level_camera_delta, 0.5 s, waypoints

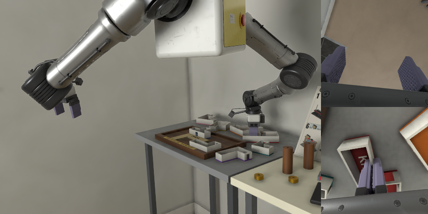R 407 433 1364, 0 100 0, 24 0 97, 1. L -374 229 1146, 7 99 14, 80 3 -60, 94. Base. Camera 462, -1 20 98, 100 6 0

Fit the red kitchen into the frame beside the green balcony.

R490460500500500501499 L500501500 B500500500
